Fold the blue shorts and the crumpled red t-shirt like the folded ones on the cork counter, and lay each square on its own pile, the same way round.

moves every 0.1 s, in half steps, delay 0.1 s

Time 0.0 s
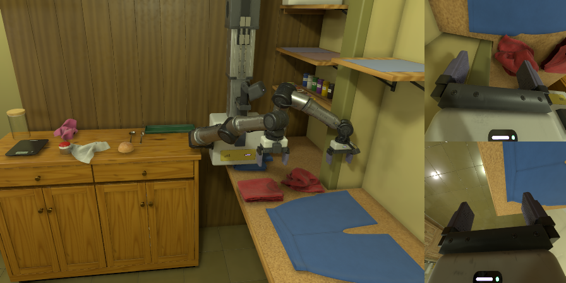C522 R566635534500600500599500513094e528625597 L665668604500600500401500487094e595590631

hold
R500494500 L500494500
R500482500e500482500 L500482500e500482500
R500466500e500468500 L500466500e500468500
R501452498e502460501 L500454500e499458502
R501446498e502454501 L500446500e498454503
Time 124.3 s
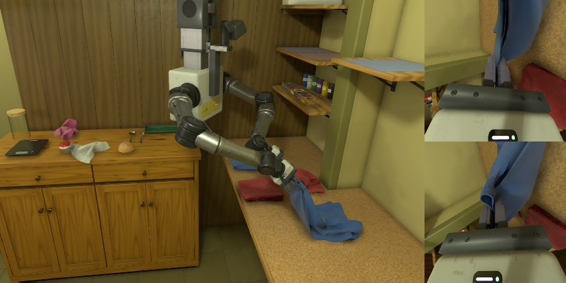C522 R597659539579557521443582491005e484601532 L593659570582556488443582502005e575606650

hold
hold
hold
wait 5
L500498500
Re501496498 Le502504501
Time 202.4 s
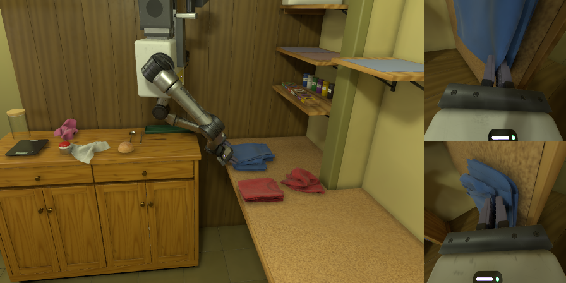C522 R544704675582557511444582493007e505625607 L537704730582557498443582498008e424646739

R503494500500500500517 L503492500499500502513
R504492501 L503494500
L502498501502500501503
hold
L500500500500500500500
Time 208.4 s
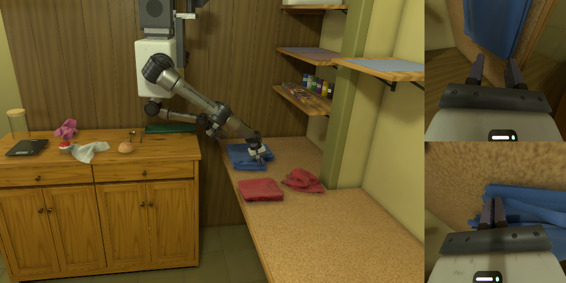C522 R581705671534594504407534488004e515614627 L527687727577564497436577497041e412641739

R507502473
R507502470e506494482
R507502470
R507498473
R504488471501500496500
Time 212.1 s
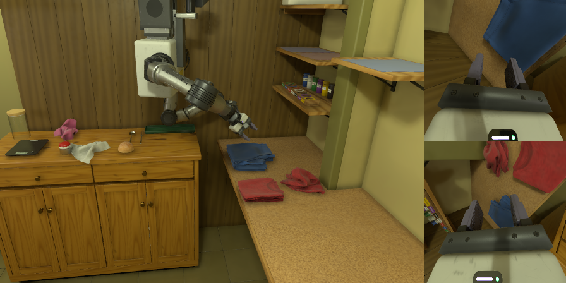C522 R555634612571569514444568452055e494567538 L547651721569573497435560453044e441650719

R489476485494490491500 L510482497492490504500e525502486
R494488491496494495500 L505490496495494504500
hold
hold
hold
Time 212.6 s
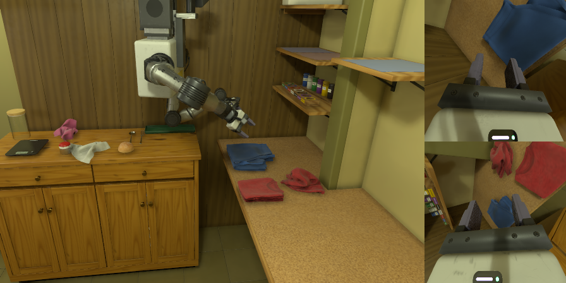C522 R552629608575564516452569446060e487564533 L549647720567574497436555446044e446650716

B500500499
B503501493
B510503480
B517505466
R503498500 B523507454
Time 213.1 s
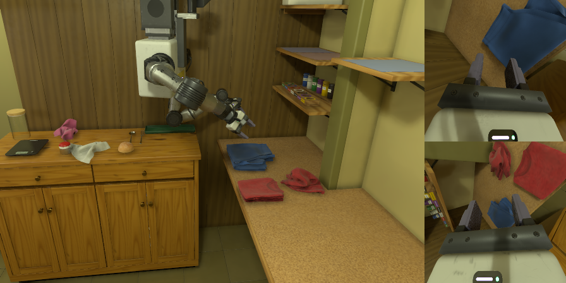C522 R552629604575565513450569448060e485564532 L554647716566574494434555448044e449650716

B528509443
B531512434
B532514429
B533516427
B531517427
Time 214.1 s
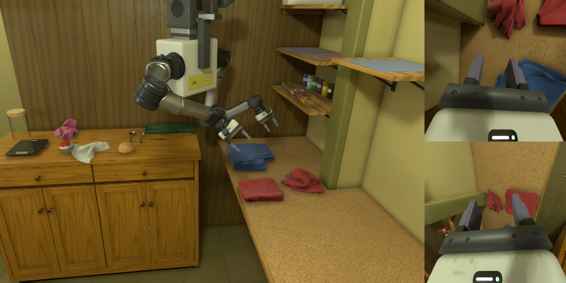C522 R540629565573564477432569477060e448564532 L594647663556574464418555485044e500650712

B506506480
hold
hold
hold
L502500501
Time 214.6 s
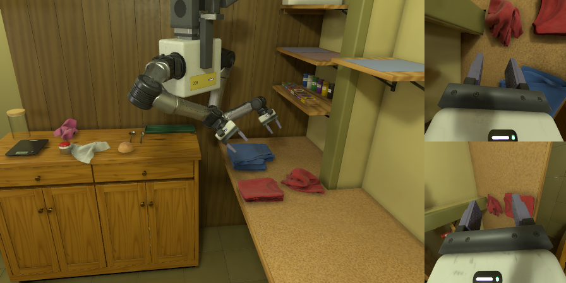C522 R537629562572564473430569481060e443564534 L596647658555574461417555489044e507650710

hold
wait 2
R500506500 L500506500
R500518500e500518500 L500518500e500518500
R500534500e500536500 L500534500e500536500
R500548500e500546500 L500548500e499544502
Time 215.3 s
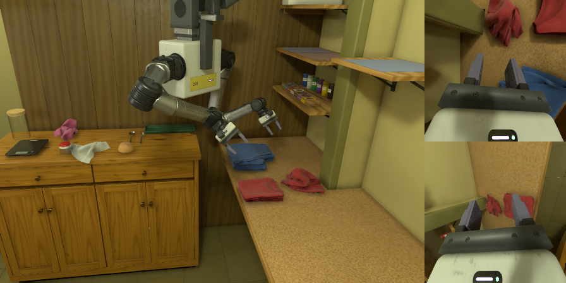C522 R537632562572565473430569481060e443566534 L596650658555574461417555489044e507652711

R500552500e502548501 L500552500e497542505
R500546500e500544500 L499546502e498542503
R500540500e500540500 L499540502e500542500
R500540500e500540500 L500540500e501542498
R500542500e500542500 L500542500e501542498
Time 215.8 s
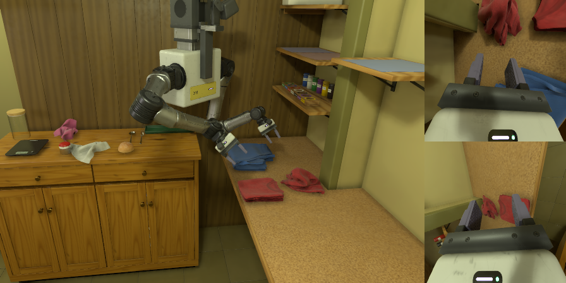C522 R538645562572564473430569481060e443578534 L596663658555574461417555489044e506663711

R499538502e498540499 L500538500e501542498
R500526500e497532500 L500526500e505540494
hold
hold
L501500498
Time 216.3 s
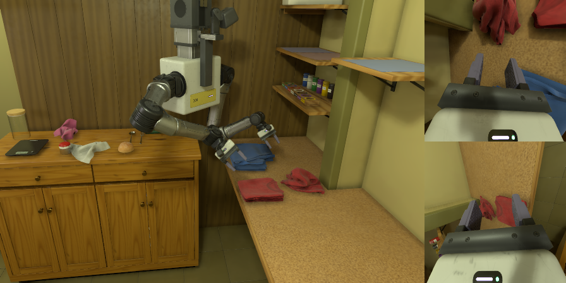C522 R538651562572564473431569481060e443587534 L596669658555574461417555489044e507673710

hold
hold
L500504497497488505500e501500498
L501508496493476510500e502500497
L501512491489472512500e503500495
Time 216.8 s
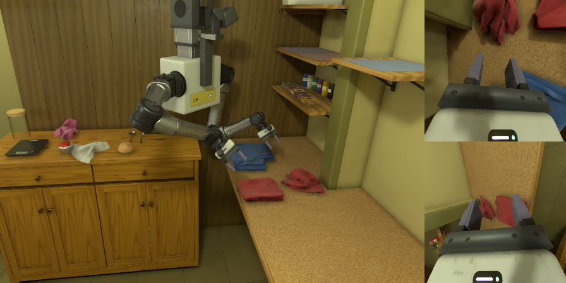C522 R538652562572564473430569481060e443587534 L596670658555575463417552483044e507673710

L501512491489472512500e505500494
L501514491492472511500e506500492
L503514490492472511500e507500493
L501516488489472512500e507500493
L501518488489472512500e507502493
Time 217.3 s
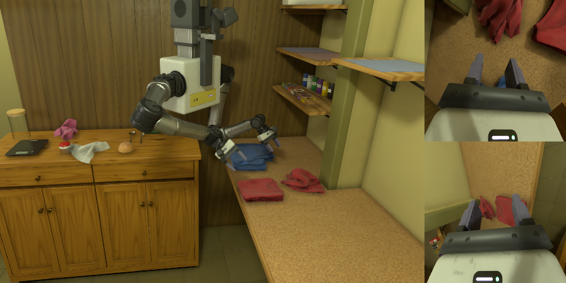C522 R537652562572564473430569481060e443586534 L597674655555578471420541456044e508673708

L501518486492472511500e510502493
L502518484492472511500e513500492
L503520485489472512500e513500492
L502520487489472512500e511502491
L501518486492472511500e514500491
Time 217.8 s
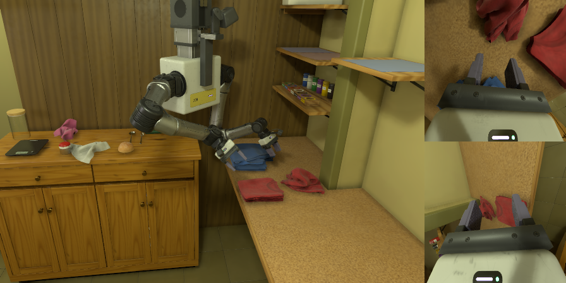C522 R538652562572565473430569481060e443587534 L597679651553582478431527433044e511673706

L501518486492472511500e513500489
L501520486490472510500e504498481
L501520486489472512500e504498478
L502518484491472513500e513498485
R500500500 L502518484492472511500e517498490
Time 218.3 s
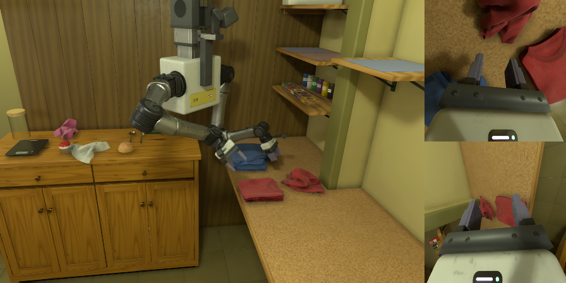C522 R537652562572565473430569481060e443587534 L597684647549585484450513415044e514673702

L501518486490472510500e517500493
L499518487489472512500e516500494
L501516488491472513500e517500493
L501516488492472511500e509498484
L501514488490474510500e507498483
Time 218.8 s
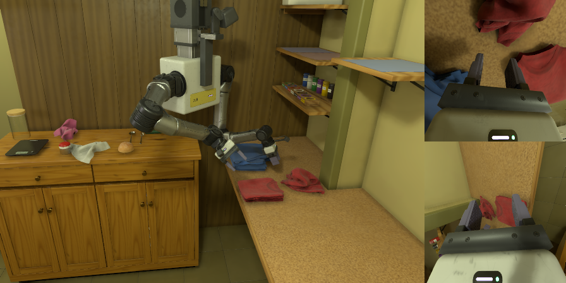C522 R537652562572564473430569481060e443587534 L598689643543589489474501404044e518673700

L498514489489472512500e511498488
L499512492491472513500e506496485
L500510493491472513500e508496486
L497508493489472512500e512498494
L501506496490474510500e516500499
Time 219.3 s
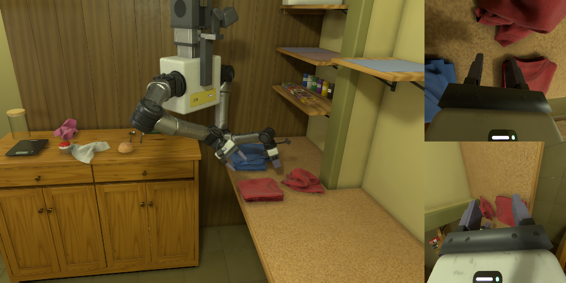C522 R537652562572564473430569481060e443587534 L598692641536593491501490400044e520672695

L500502497495484506500
hold
hold
hold
L506508499498490506500
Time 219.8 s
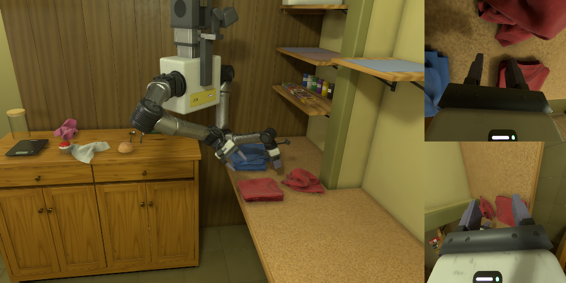C522 R537652562572565473430569481060e443587534 L597693640533594492511487401044e522672695

L510516497496478512500e520498490
L515520496497474515500e532498493
L518522498498474513500e529496487
L520524497498474513500
L519526494497474515500
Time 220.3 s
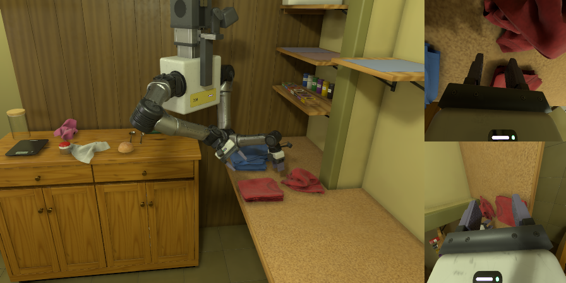C522 R537652562572564473430569481060e443587534 L601698640524597495532487406044e527671692

L521528495497474515500e527492483
L521528495495474514500e533496495
L520528497496474512500e529494491
L513526495498474513503
L508524496497474515500
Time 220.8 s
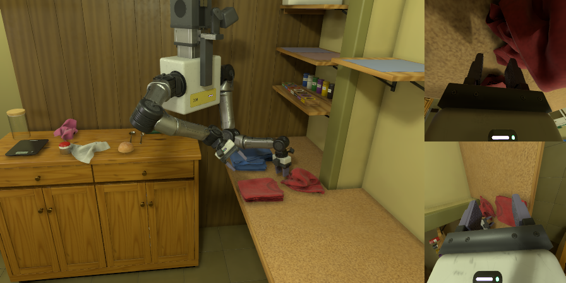C522 R537652562572564473430569481060e443587534 L606706639512599496556490418044e534669688

L504524498495476514500
L503522500497486508500
L500522500
L500520500
L499520502
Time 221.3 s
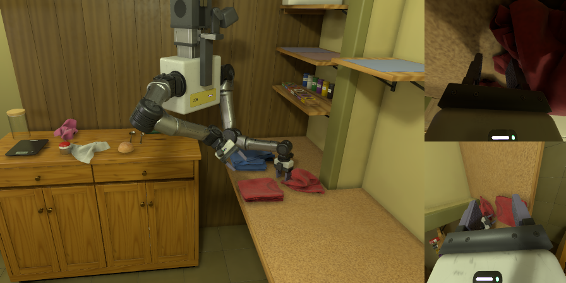C522 R537652562572564473430569481060e443587534 L607712638504600495567493426047e536667684

L500514500
L500510500
L500506500
L500504500500500500494
L501502498
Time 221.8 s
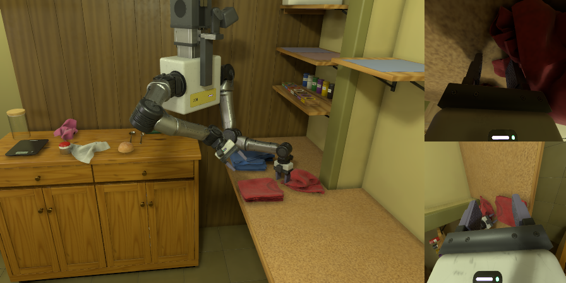C522 R537652562572564473430569481060e443587534 L607715638505600495567493426047e536668684

L502500497500500500489
L503500495
L503502495498500499489
L504502498
L502502497498500499495
L503500495498500496500
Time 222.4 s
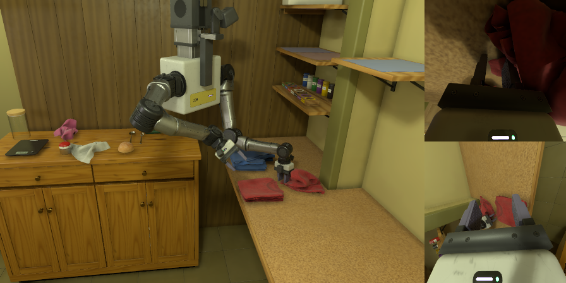C522 R537652562572564473430569481060e443587534 L608715637505600494567492426031e537667684

L503502495498500496494
L503502495497500498500
L505500496497500498495
L505500496497500498500
L503502495495500497492
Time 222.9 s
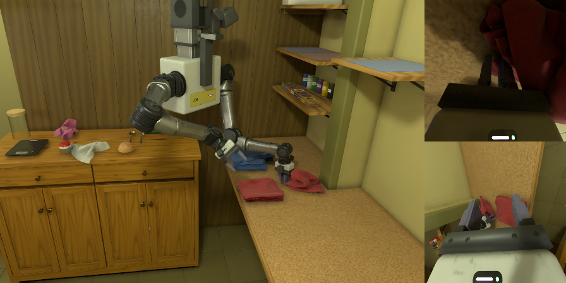C522 R537652562572564473430569481060e443587534 L609714636508599491567488427016e536667684

L505500494491500491500
L505500494490500490500
L502500497493500493504
hold
hold
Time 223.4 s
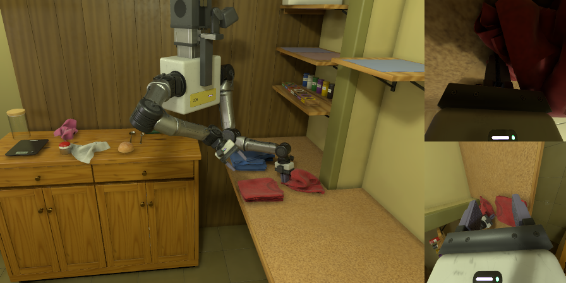C522 R537652562572565473430569481060e443587534 L610714635514598485566479428005e534668685

L501502498500500500495
hold
hold
hold
hold
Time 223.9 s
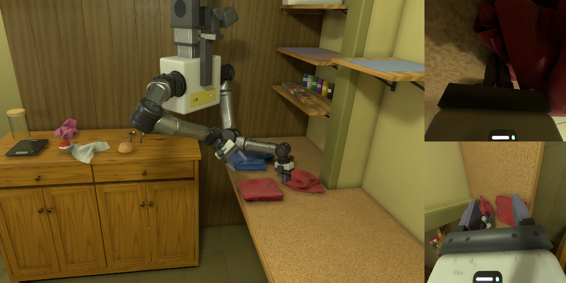C522 R537652562572564473430569481060e443587534 L610714635514598485566479428001e534668685

hold
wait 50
L500496500
L500490500
L500484500
L500482500502500501513
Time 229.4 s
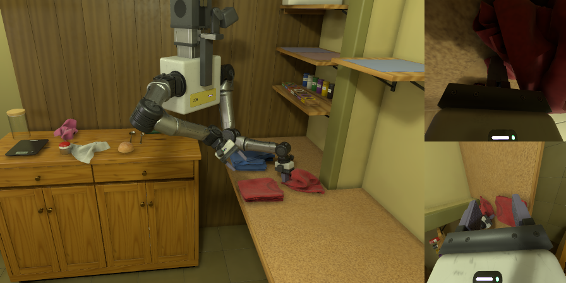C522 R537652562572564473430569481060e443587534 L610713635514598485566479428000e534668685

L499484502502500504500
L498486503505500506525
L495486506508500506500
L493488507508500506529
L493490507509500509500
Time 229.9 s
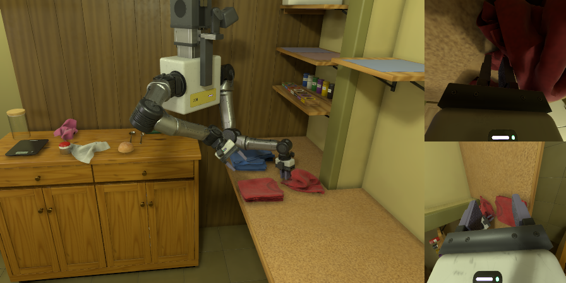C522 R537652562572564473430569481060e443587534 L610708635511599489567485427022e535667684

L493490507509500509524
L495490506507500507500
L494494505508500506500
L498496503505500503500
hold
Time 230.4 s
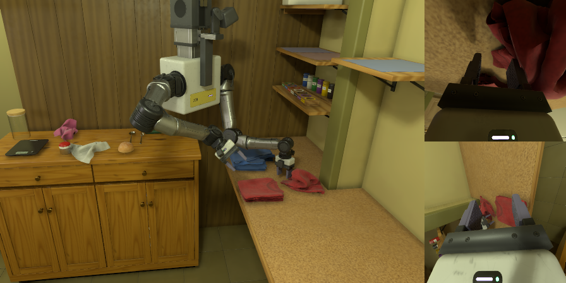C522 R537652562572564473430569481060e443587534 L608706637504600496567494426051e537667682

hold
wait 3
L500508500
L499516502502500501500
L496522502
L499524502
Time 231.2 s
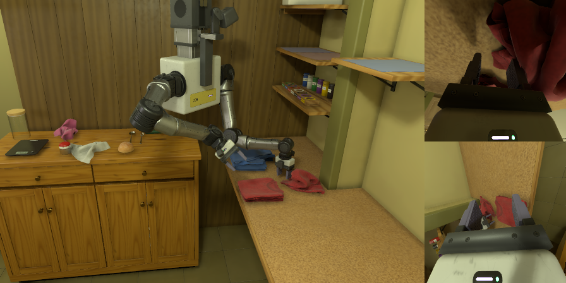C522 R537652562572564473430569481060e443587534 L608708637503600497567495426051e537667682

L499522502
L499518502502500501500
L500516500
L501512498
L500510500
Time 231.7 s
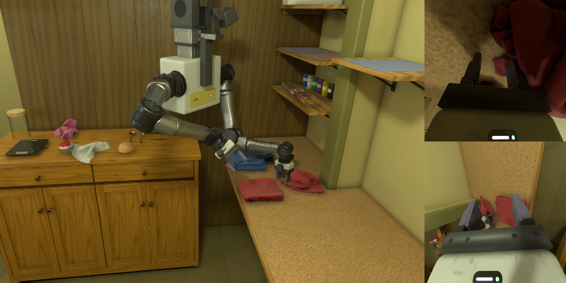C522 R537652562572564473430569481060e443587534 L608713638503600498567496426051e537667683

L499508502
L499508502
L499508502
hold
hold
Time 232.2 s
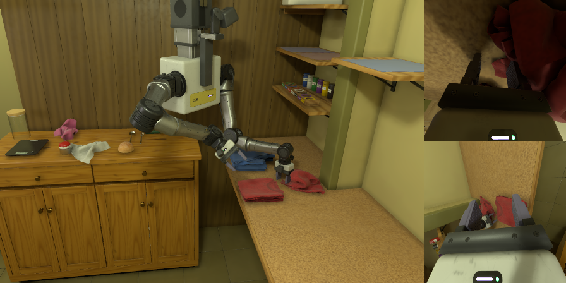C522 R537652562572564473430569481060e443587534 L608715637503600497567496426051e537667683

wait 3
L499508502498500499500
L499508502495500497500
L499506502496500495500
L499506502498500496495
L500506500497500498500
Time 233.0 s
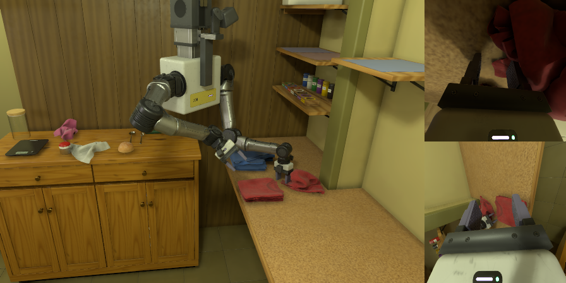C522 R537652562572564473430569481060e443587534 L608715637506600494567491426051e536667684

L502508497497500498490
L503508495
L506508492495500497486
L508506489
L505506494495500497495
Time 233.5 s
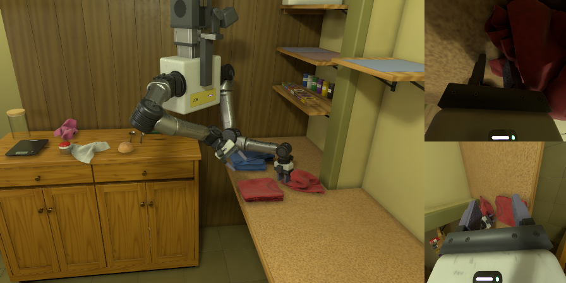C522 R538652562572564473430569481060e443587534 L608715637507599492567489427036e535668684

L506506492495500494500
L506506492495500494493
L507508490494500495500
L507508490494500495494
L507508490493500493500
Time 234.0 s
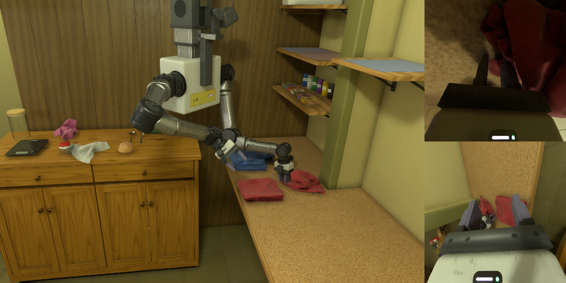C522 R537652562572565473430569481060e443587534 L609715636510599489567485427021e535668684

L507506490493500493494
L508508489
L507506490495500497492
L507506490
L506504492
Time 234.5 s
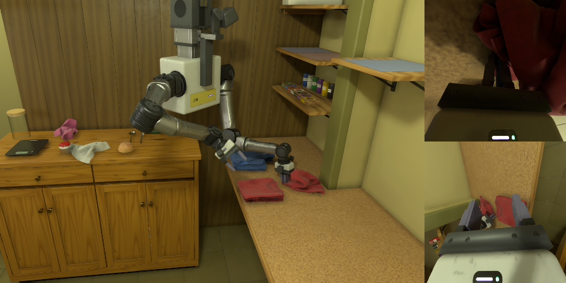C522 R537652562572564473430569481060e443587534 L611715634514598485566480428008e535668684

hold
hold
hold
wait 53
L505490494498502499500
L509476491500504497500
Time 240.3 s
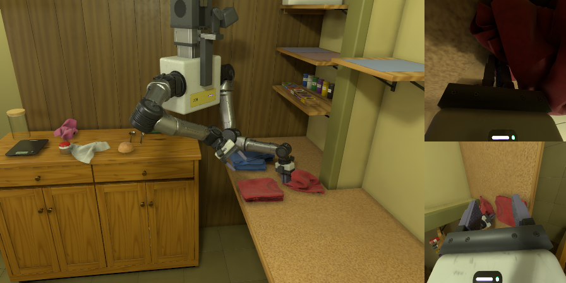C522 R537652562572565473430569481060e443587534 L611714634514598485566479428007e535668684

L511464491498506496495e512500501
L511458491
L511452491500504497500
L512448487500506497500
L511446488498504496500
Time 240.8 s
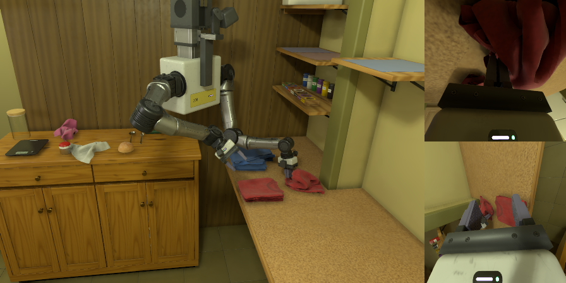C522 R537652562572564473430569481060e443587534 L614703631516597483562477425003e538667683

L511444488498504496500
L508444486498504499500
L506444485498506499500
L504442484497508493500
L504440481497510490500
